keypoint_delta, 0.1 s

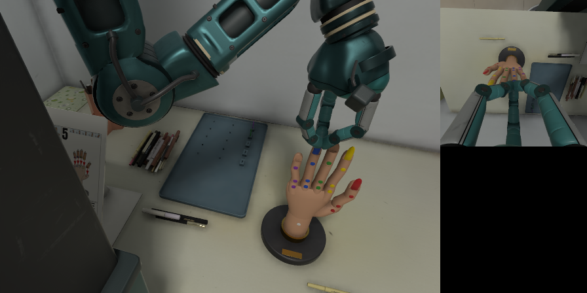R 165 269 319, -1 100 -5, -73 3 68, 0, tips 0 -5 150, 5 3 150, -7 4 151. Base. Camera 553, 2 67 74, 100 -3 0

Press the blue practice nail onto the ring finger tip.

R501500500513500486483501514t500518488i476486481m526485479 B500500500
